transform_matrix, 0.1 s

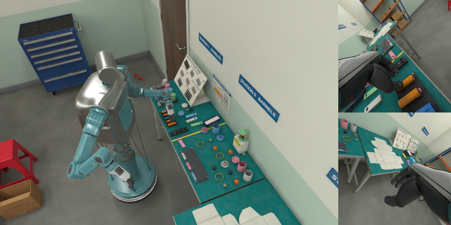R 287 -521 330, 1 0 -100, 91 -42 1, 38, tips 15 20 125, 21 73 125, 4 73 125. L 390 204 65, 4 -8 -100, -50 86 -9, 23, tips 15 -28 124, 21 -66 125, 4 -66 125. Base. Camera 712 -1126 1536, -17 68 -71, 98 17 -7
right matrix: 0.422 0.906 0.008 0.287 0.906 -0.422 0.002 -0.521 0.005 0.006 -1.000 0.330; gripper: 0.038; thumb: 0.015 0.020 0.125; index: 0.021 0.073 0.125; middle: 0.004 0.073 0.125
left matrix: -0.865 -0.499 0.042 0.390 -0.501 0.862 -0.077 0.204 0.002 -0.088 -0.996 0.065; gripper: 0.023; thumb: 0.015 -0.028 0.124; index: 0.021 -0.066 0.125; middle: 0.004 -0.066 0.125
base: 0.000 0.000 0.000

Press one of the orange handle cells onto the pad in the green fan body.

left matrix: -0.865 -0.500 0.044 0.390 -0.501 0.862 -0.078 0.204 0.001 -0.089 -0.996 0.056; gripper: 0.024; thumb: 0.015 -0.027 0.124
